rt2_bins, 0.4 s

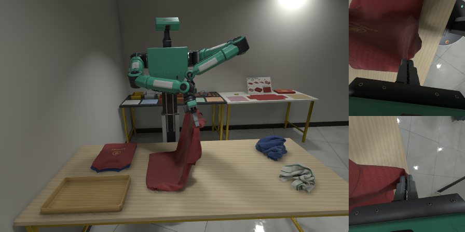R 775 149 408, 48 22 -85, 87 -6 48, 3. L 404 154 410, 10 0 -100, -100 0 -10, 2. Base. Camera 1681 17 797, -94 1 -35, 3 100 -3

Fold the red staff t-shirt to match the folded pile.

0 128 129 126 129 129 128 252 128 129 126 128 129 127 255 128 128 128
